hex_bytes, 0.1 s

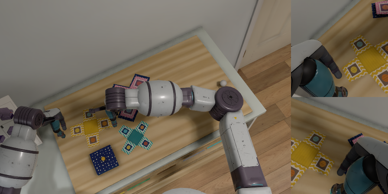R -255 1248 501, -3 92 -38, -24 37 90, 11, tips 22 36 154, 23 81 155, 9 54 93. L -489 1247 455, 18 92 -35, 14 -38 -92, 12, tips 22 -35 154, 23 -81 155, 9 -54 93. Base. Camera 1342, -8 90 44, 100 9 0

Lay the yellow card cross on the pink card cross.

80786588E8007AC7D4E688008008008008008008008008007EB7AD88F7FB7B17FFE76800800800800800800800800800800800800
